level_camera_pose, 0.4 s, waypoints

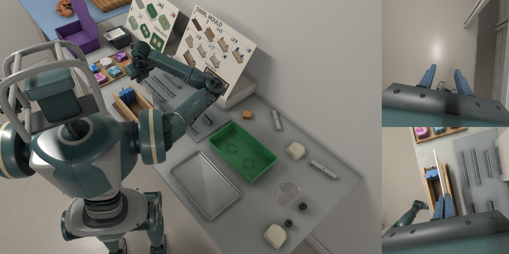R -223 862 908, -20 94 26, 78 -1 62, 2. L -733 941 789, -17 94 30, 88 1 48, 45. Base. Camera 1087, 0 80 60, 100 -1 0
R444716477480594526578499562002 L317735447483594530588501548045 B500500500

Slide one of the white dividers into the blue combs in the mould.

R437719465480595525578500562000
